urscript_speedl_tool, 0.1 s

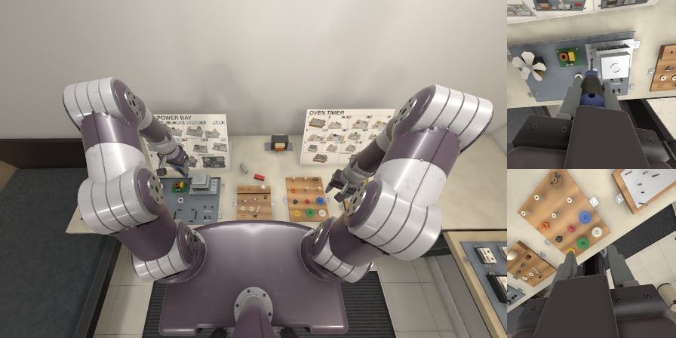R 327 697 279, 0 100 0, 89 0 -46, 52. L -303 694 385, 0 100 0, 96 0 -28, 32. Base. Camera 905, 0 87 48, 100 0 0

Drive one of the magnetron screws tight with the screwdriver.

speedl(in_tool([0.000, 0.000, 0.000, 0.00, 0.00, 0.00]), a=5) # right
rq_move(114) # right
speedl(in_tool([0.006, -0.002, 0.003, 0.00, -0.01, -2.13]), a=5) # left
rq_move(255) # left
set_base([0.000, 0.000, 0.00])
